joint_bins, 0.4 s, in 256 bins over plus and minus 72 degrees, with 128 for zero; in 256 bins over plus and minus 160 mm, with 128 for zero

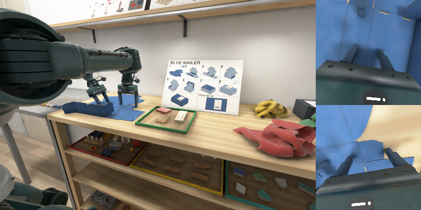R joints 87 8 -102 50 99 -77 39, 590 -64 21, -1 5 -100, 3 -100 -5, 100. L joints 74 31 -85 72 104 -64 -56, 552 88 18, 0 -51 -86, -100 0 0, 60. Torso joints 354. Base. Camera -132 -590 321, 86 39 -34, 40 -91 -3

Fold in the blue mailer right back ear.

126 127 128 126 127 129 127 231 128 128 128 128 128 128 128 140 128 128 128 128
